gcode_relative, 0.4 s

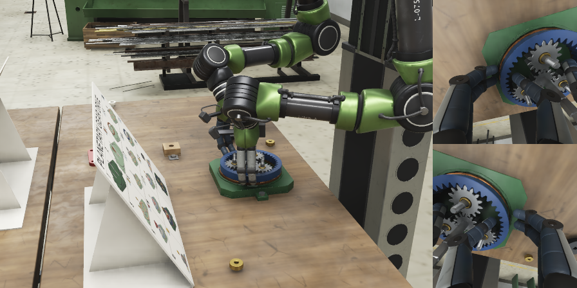R 242 -101 46, -8 5 -100, 25 -97 -7, 29, tips 0 -24 145, 12 22 146, -12 23 146. L 255 27 46, -9 -4 -100, -46 -89 7, 24, tips 0 21 145, 12 -20 147, -12 -20 147. Base. Camera 708 1060 622, -31 -86 -41, -94 34 0

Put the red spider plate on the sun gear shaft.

T1 G91 G1 X44.3 Y-23.3 Z33.7 A-0.6 B-0.5 C-6.8 S29.2
T2 G91 G1 X25.8 Y49.0 Z22.2 A0.5 B-0.9 C9.9 S24.2
